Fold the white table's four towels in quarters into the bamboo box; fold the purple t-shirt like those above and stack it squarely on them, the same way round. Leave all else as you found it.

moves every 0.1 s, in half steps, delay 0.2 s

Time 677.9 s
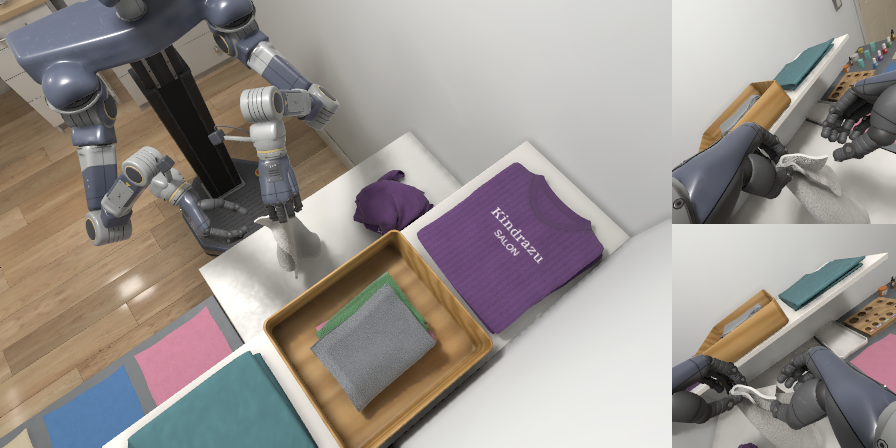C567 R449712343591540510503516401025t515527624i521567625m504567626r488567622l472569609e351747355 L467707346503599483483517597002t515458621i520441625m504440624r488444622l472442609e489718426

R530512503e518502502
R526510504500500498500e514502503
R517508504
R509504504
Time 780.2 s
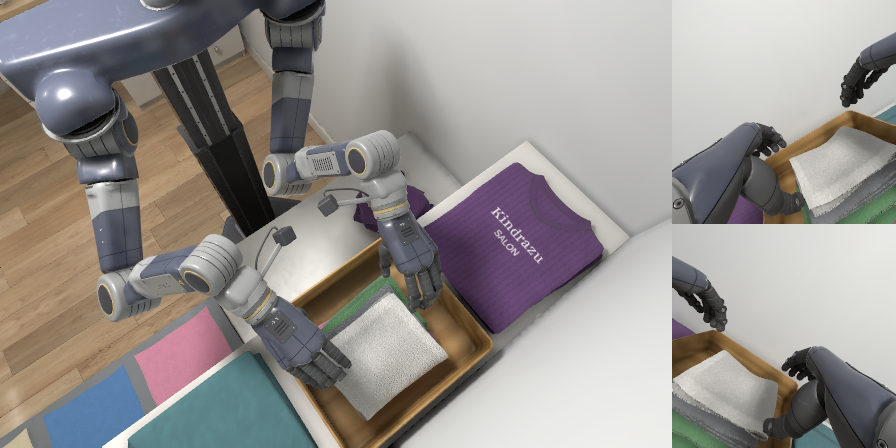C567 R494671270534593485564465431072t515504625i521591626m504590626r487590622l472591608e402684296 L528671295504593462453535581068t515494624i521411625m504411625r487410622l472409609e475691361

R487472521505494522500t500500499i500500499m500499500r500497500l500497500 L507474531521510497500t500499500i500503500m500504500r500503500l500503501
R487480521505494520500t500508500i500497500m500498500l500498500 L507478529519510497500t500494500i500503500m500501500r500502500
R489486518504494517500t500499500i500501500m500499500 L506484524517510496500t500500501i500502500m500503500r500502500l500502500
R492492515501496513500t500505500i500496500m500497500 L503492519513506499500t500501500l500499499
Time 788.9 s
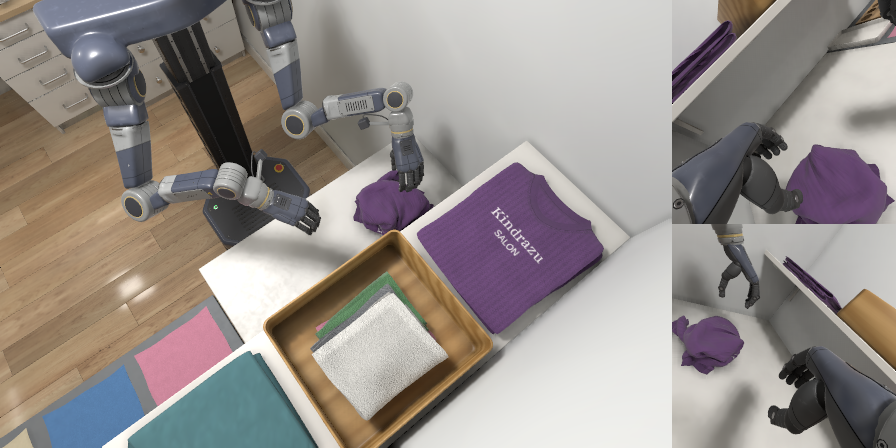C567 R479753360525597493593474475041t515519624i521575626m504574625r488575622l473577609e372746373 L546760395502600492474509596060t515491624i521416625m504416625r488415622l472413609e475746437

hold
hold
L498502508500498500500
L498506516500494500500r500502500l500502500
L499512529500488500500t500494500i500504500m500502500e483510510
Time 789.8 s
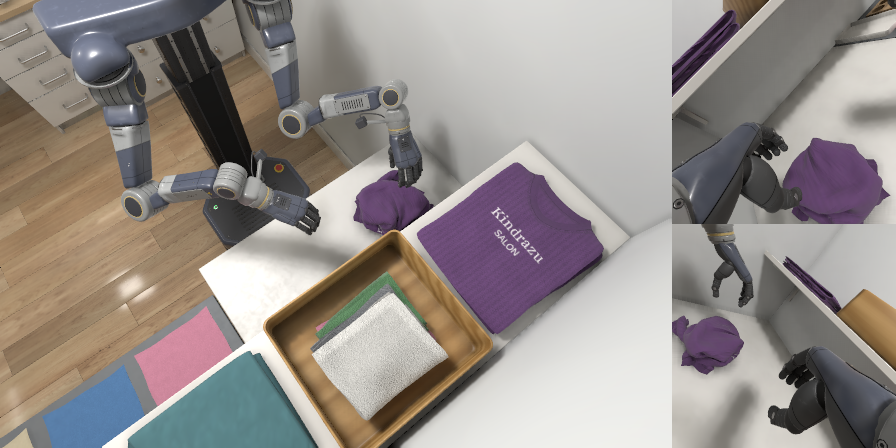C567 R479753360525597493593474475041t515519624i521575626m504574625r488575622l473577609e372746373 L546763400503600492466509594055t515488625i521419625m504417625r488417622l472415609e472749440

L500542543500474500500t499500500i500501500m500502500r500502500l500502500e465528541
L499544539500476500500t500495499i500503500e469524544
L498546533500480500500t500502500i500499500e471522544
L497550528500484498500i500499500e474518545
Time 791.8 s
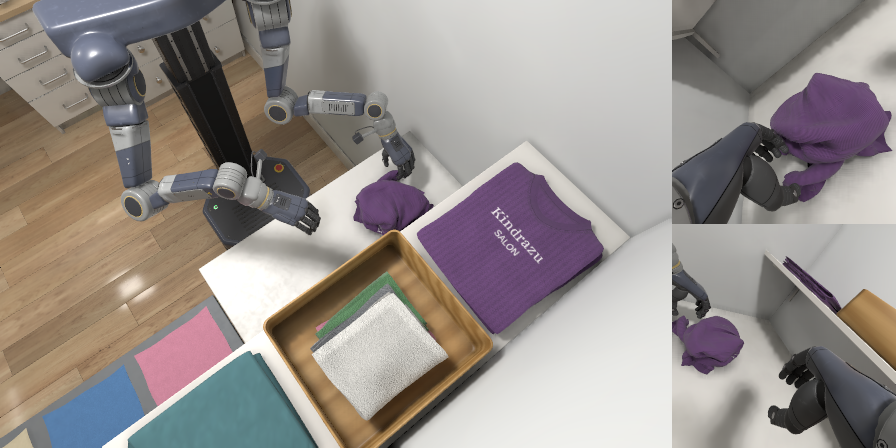C567 R479753360525597493593474475041t515519624i521575626m504574625r488575622l473577609e372746373 L549797422502600497435504576045t515482624i521422626m504421625r488421622l472419609e459760461

L501534504503502503500m500501500r500501500
L500534502
L498532500
L498528501m500501500
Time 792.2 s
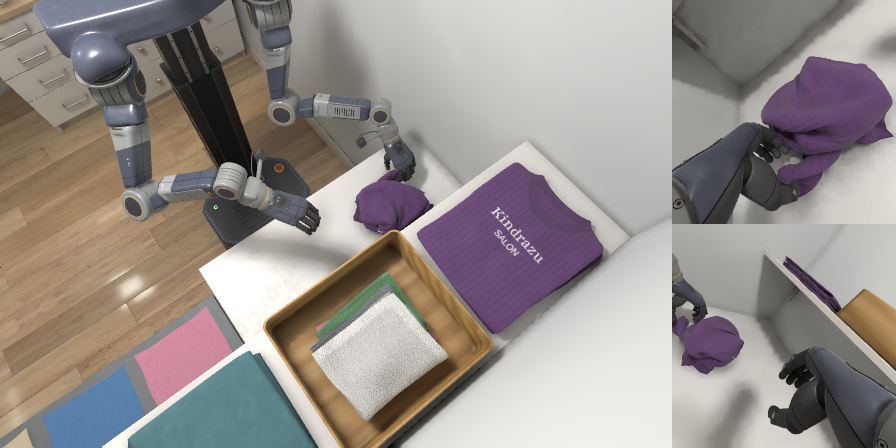C567 R479753360525597493593474475041t515519624i521575626m504574625r488575622l473577609e372746373 L550805423500600500437500578044t515482624i521424625m504422625r488422622l472421609e461760459

L500520502
L500510502
L498504501
hold
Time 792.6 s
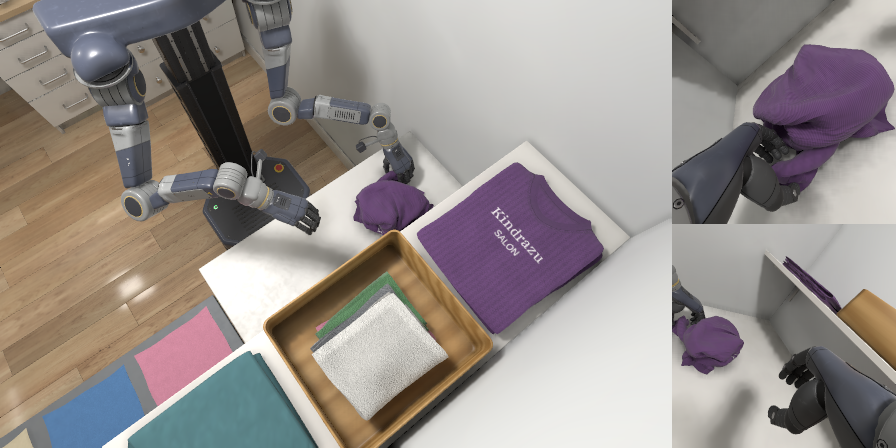C567 R479753360525597493593474475041t515519624i521575626m504574625r488575622l473577609e372746373 L551811423500600500437500578044t515482624i521424625m504423625r488423622l472421609e461760460

hold
Lt500498500i500503500m500503500r500503500l500503500
Lt500493500i500504500m500502500r500506500l500506500
Lt501484497i500508498m500504499r500506500
Lt502478495i500511498m500506499r500505500l500505500
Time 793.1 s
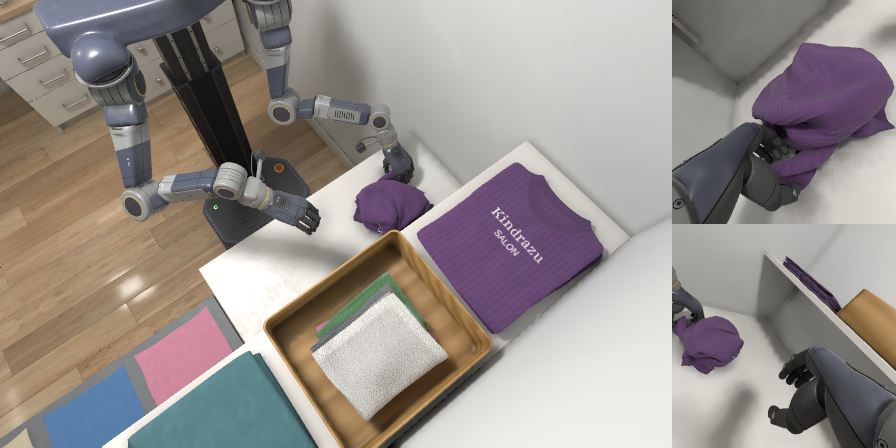C567 R479753360525597493593474475041t515519624i521575626m504574625r488575622l473577609e372746373 L550811423500600500437500578041t515482624i521425625m504425625r488424622l472422609e461760460

Li500510498m500506499r500505500l500505500
Lt501489497i500508499m500506499r500505500l500505500
Li500505499m500505499r500505500l500505500
Lt500496500i500504500m500505500r500504500l500504500
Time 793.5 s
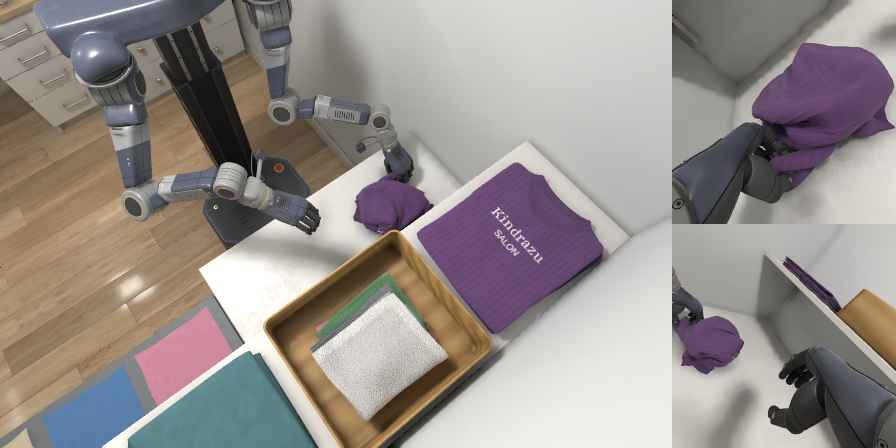C567 R479753360525597493593474475041t515519624i521575626m504574625r488575622l473577609e372746373 L550811423500600500437500578009t517459619i521438623m504432624r488432622l472430609e461760460

Li500503500m500504500r500504500l500504500
Lt500495499i500504499m500503500r500504500l500504500
Lt500494499i500506499m500504500r500504500l500504500
Lt500494498r500503500l500503500
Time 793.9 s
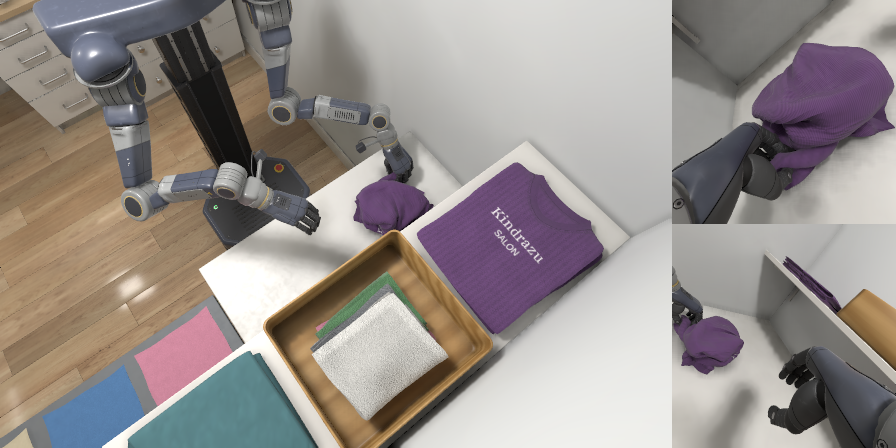C567 R479753360525597493593474475041t515519624i521575626m504574625r488575622l473577609e372746373 L550811423500600500437500578003t517457620i521440624m504437624r488437622l472435609e461760460

Lt500493497i499507498m500504499r500503500l500503500
Lt500492497i499508498m500504499r500503500l500503500
hold
Lt500491497i500508498r500502500
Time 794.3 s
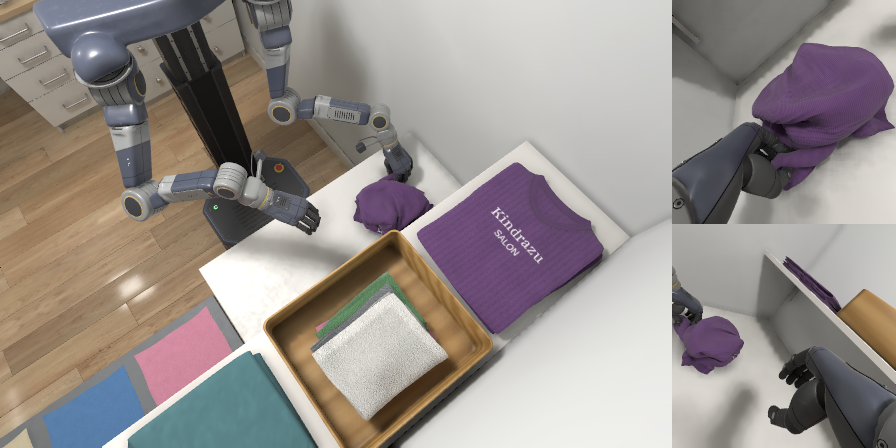C567 R479753360525597493593474475041t515519624i521575626m504574625r488575622l473577609e372746373 L550811423500600500437500578001t517456620i521441624m504440624r488441622l472440609e461760460

Lt500490496i500509497m500504499r500502500l500502500
hold
Li499510497
Lr500501500
Lt500489496m501504499l500501500
Lr500501500
Li500510497r500501500
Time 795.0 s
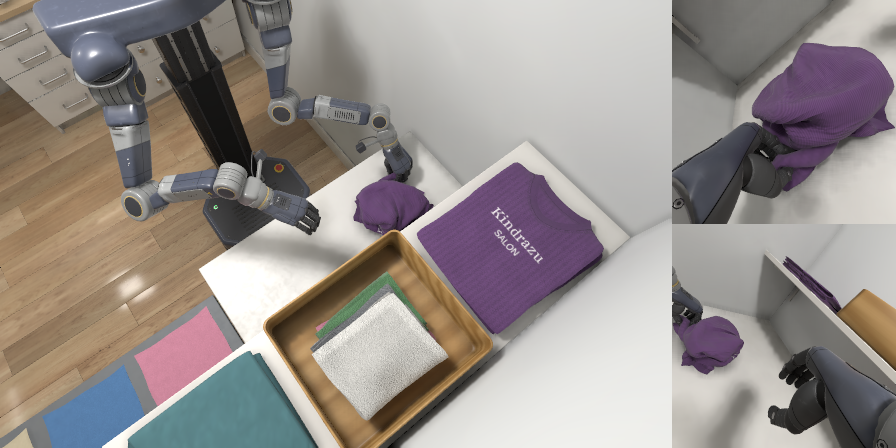C567 R479753360525597493593474475041t515519624i521575626m504574625r488575622l473577609e372746373 L550811423500600500437500578000t517457622i521441625m504442624r488445622l472443609e461760460

Lt501488495i500511496m500505498r500502500l501501500
hold
Ll500501500
hold
R498498500 L498498500t501483493i499514495m500505498
R494498499 L500490498t503472484i499520491m500509496
R488498497502502500500 L501478496498502501500t503470483i499522491m501510496e504494483
R481496493504502499500 L502460492493504502500t504470482i499523490r500501500l500501500e510492476
R474494489504504499500 L503442488491504504500m501510496
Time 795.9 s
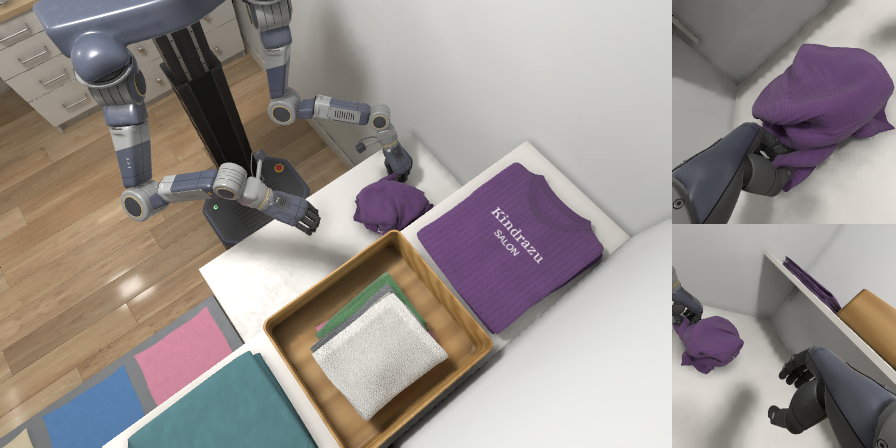C567 R478753360525597493593474475041t515519624i521575626m504574625r488575622l473577609e371746373 L551810422500600500437500578000t517456621i521441625m504443624r488446622l472444609e461759459

R466494486504504499500 L501428486490504506500t503469481i498524489m500511495r500502500l500502500
R465492485505504497500 L502418482488504505500t503469482
R464492487505504497500 L501416480488506505500
R464492487506504499500 L499418479488506507500
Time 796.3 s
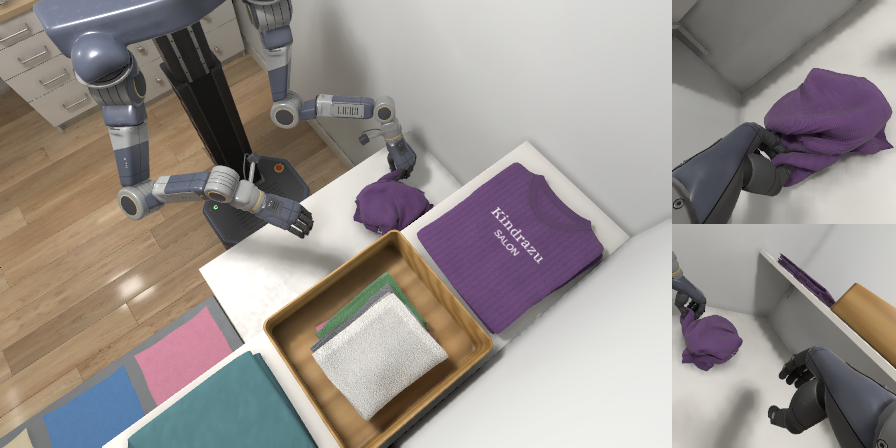C567 R473752357526597496592474471041t515519624i521575626m504574625r488575622l473577609e367747375 L551796419496600493440504580000t518456621i523441626m504444625r488448622l472446609e465757453

R466492488506504499500 L498418481488506507500m501511495l500501500e529476458
R468492488507506498500 L498418481488506507500i496525489r500501500e531472458
R467492490507506496500 L497418481490506508500t502469481e532470463
R467494492507504496500 L493420480490508506500e531470464
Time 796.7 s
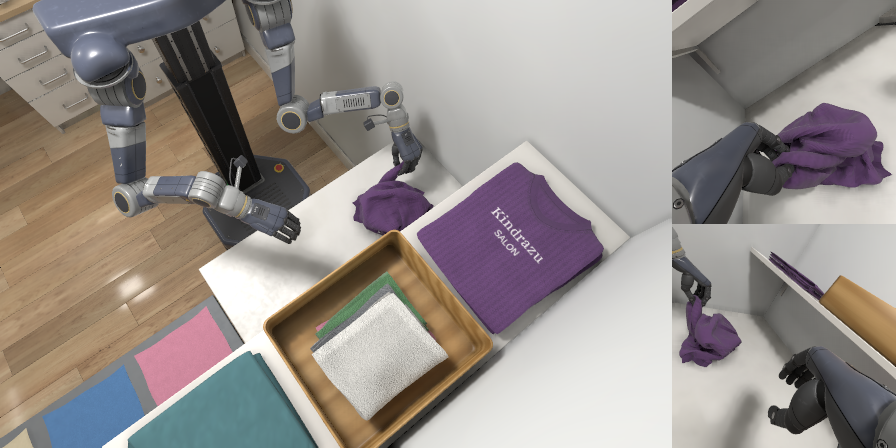C567 R465750354527596500591474467041t515519624i521575626m504574625r488575622l473577609e362749378 L551778414491598484443509582000t519455622i524441626m504444625r488449622l472447609e472752445

R467494494509502496500 L491420477490508506500
R469492492509504496500 L492418475492508506500i499526488
R469492492509504496500 L490418475492508506500
R468494494509504496500e484500508 L488420474490508508500
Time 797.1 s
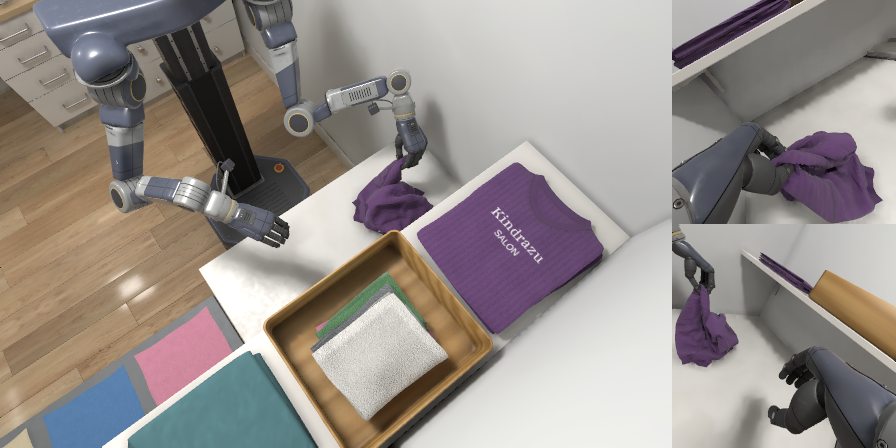C567 R458749352531595505589473462041t515519624i521575626m504574625r488575622l473577609e359750382 L550760408486596477447512584000t518455621i520440626m504445625r488449622l472447609e478745437

R470494495507504496500 L486420474490508508500
R470492495507504496500 L484420473490510506500
R470492497509504496500 L481420475490510506500e520454468
R472492497509504498500 L481422477490508508500
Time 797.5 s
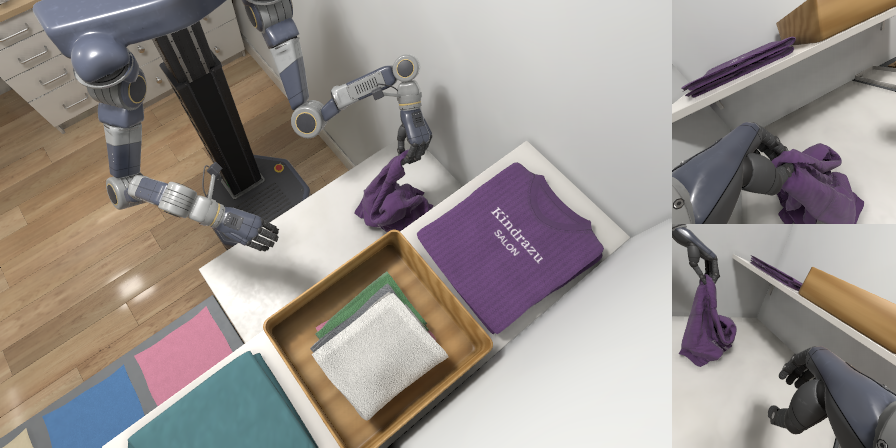C567 R452747350534594510587473458041t515519624i521575626m504574625r488575622l473577609e355751385 L547742402479594472452515586000t518455621i521440626m504445625r488449622l472447609e484737431

R474492496509504496500 L479422478492508508500
R474492496509504496500 L480420481490508506500e531480499
R474494496507504496500 L480420483491506504500e552514540
R476492496507504496500t500501500i500499500r500499500l500499500 L475424486490506506500e557518551
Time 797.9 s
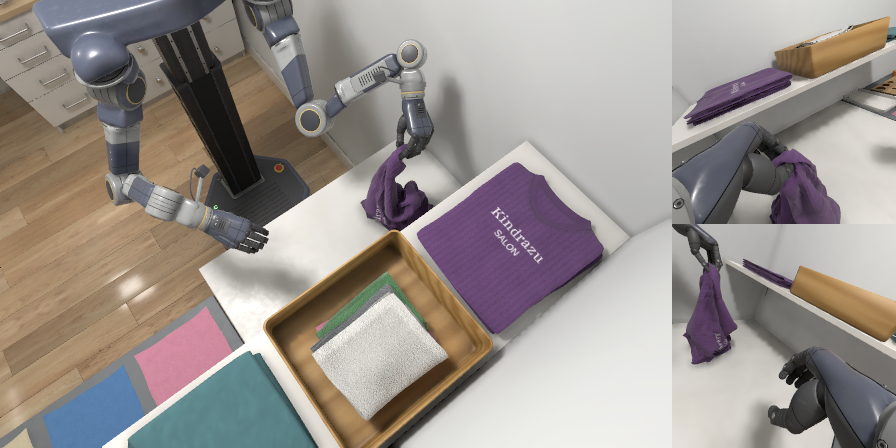C567 R446746349537592515584474453041t515519624i521575626m504574625r488575622l473577609e353752388 L543725396473590467457519588000t518455621i521440626m504445624r488449622l472447609e490729427

R478490497507502496500 L472424487490506506500e549500537
R477492494507502496500l500499500 L473422485489506503500e538486520
R477492494507504496500 L471422483489506503500e533476508
R477492494507504496500i500499500l500499500 L471422483489506503500e527470498
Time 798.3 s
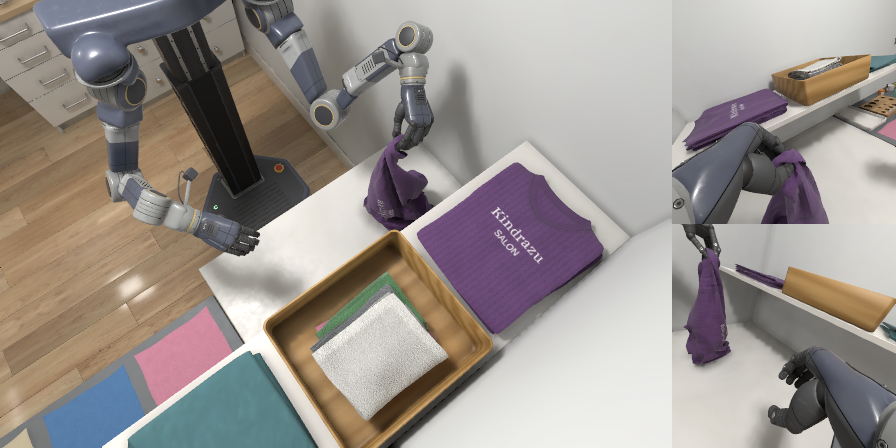C567 R441744348540589520582474450040t515519624i521574626m504574625r488574622l473577609e352753390 L537707392469587463460524589000t518454621i521440626m504445624r488449622l472447609e501729435

R478492497507504496500t500501500m500499500 L471422485489504503500e521464491
R480492497508504494500r500499500 L471422485489504503500e522464495
R478490497506504493500 L469422484489506502500e530466505
R480490497505502495500i500499500l500499500 L469422484489506502500e537466515
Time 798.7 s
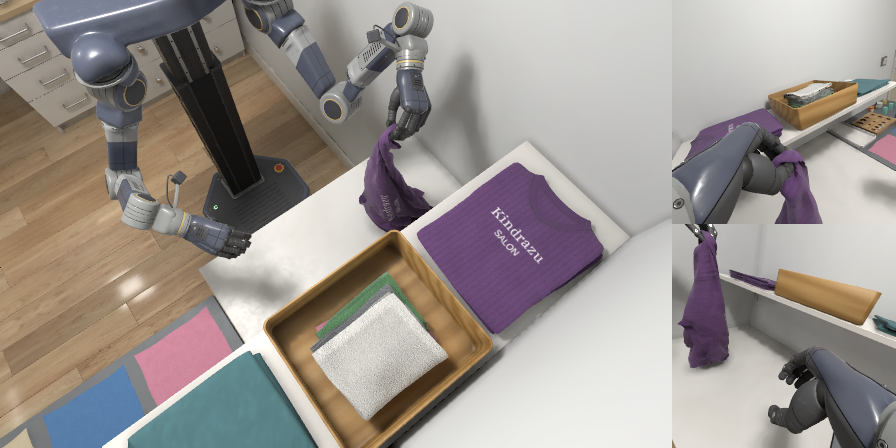C567 R437742346544587523580474445038t515520624i521573626m504574625r488574622l473576609e351753392 L531690388465584457463530588000t518454621i521440626m504445624r488449622l472447609e506722435

R480490497507502496500t500501500m500499500 L469422484491504504500e538464520
R481490495507504496500r500499500 L469422482491504504500e538462522
R483490496507504496500 L469422482489504503500e536458521
R483492496507504496500 L469424482489504503500e531456518
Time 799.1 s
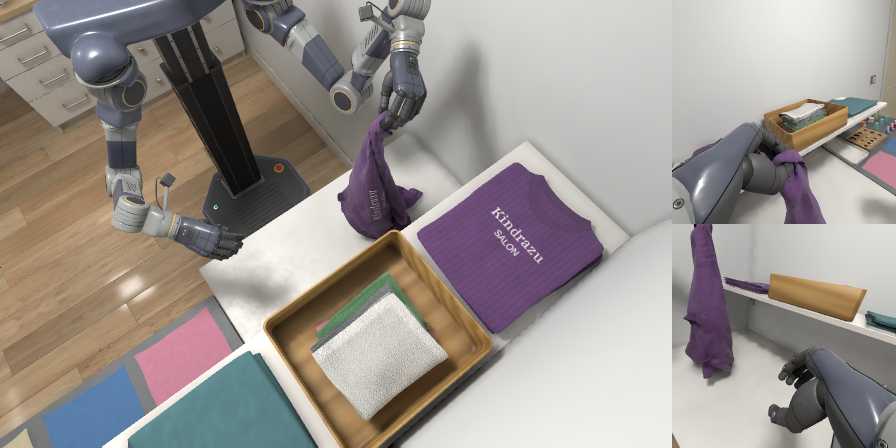C567 R433740345549583527577474442037t515521624i521572625m504573625r488573622l473575609e350754393 L524673383462580453466535587000t518454621i521440626m504445624r488449622l472447609e515713439

R484492498505504495500 L471432485491506502500e517458504
R488492499505502495500 L474442488491504502500e504464491
R492494500 L480458491493502502500
R494496501502502499500 L487474495
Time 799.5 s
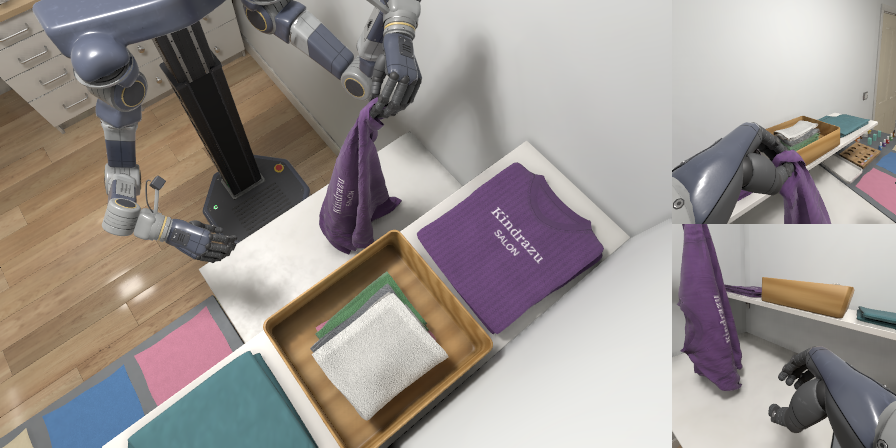C567 R430738344552580529574474439036t515521624i521572625m504572625r488572622l473575609e349754394 L518657379459576450469540586000t518454621i521440626m504445624r488449622l472447609e519703440

L494488499
R500498502 L499496504498500500500
hold
L499498504
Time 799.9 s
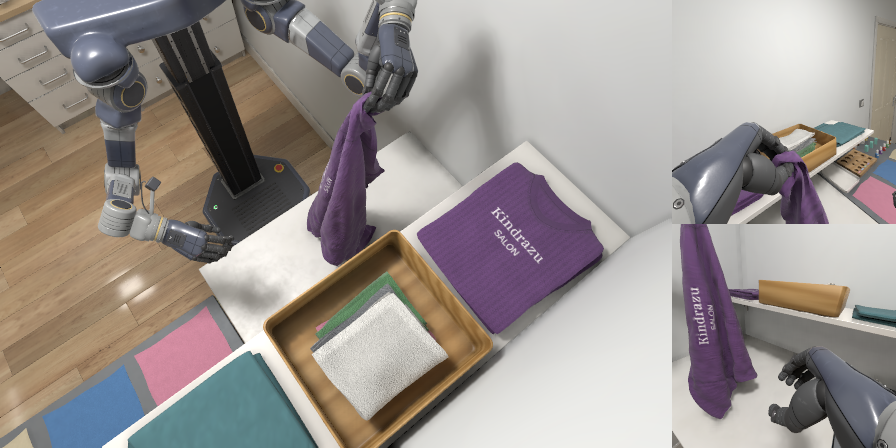C567 R429738344553579530574474437036t515521624i521572625m504572625r488572622l473575609e349754394 L516653377458575448469542585000t518454621i521440626m504445624r488449622l472447609e519701439

hold
hold
hold
hold
